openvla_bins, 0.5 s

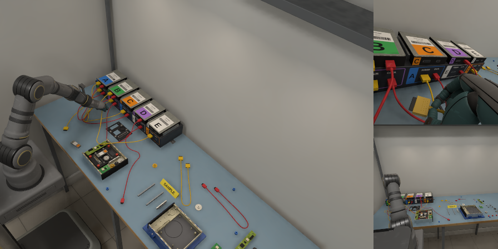R -455 -79 1592, -2 36 93, 98 17 -4, 0, tips 15 32 91, 16 43 92, 5 38 52. Base. Camera 1203, 10 -69 -72

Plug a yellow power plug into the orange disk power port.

138 138 121 128 128 128 0 128 129 128 128 128 128 128 128 128 129 145 128
